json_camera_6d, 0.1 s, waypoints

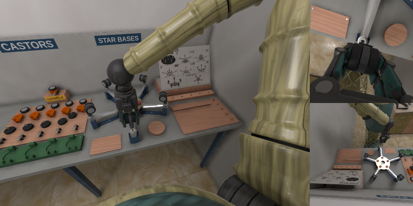R -109 74 560, 1 75 66, 97 -16 18, 44. Base. Head -24 42. Camera 624, 0 -75 -66
{"arm": {"position": [-0.109, 0.074, 0.560], "rotation": [-0.239, -0.641, 0.730, 0.971, -0.162, 0.176], "gripper": 0.044}, "base": [0.000, 0.000, 0.000], "head": [-0.417, 0.725]}

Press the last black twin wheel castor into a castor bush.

{"arm": {"position": [-0.110, 0.073, 0.564], "rotation": [-0.234, -0.642, 0.730, 0.972, -0.158, 0.172], "gripper": 0.025}, "base": [0.000, 0.000, 0.000], "head": [-0.415, 0.725]}
